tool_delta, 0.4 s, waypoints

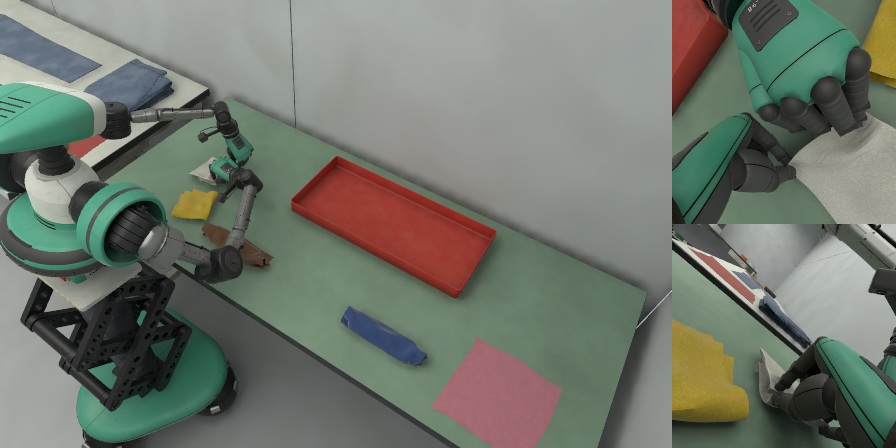R -387 1243 1278, -36 84 41, -66 -54 52, 0, tips 14 38 125, 17 51 125, 6 45 63, -10 43 56, -22 42 51. L -329 1246 1358, -26 91 33, -73 -41 55, 0, tips 15 -41 125, 16 -55 126, 6 -45 63, -10 -43 56, -22 -42 51. Base. Camera 1274, 2 76 65, 100 -3 0

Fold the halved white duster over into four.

R498510485498500500500t507540478i509462475m500500501r500500500l500500500 L498507484500500500500t505459476i509539476m500500501r500500500l501500500 B500500500
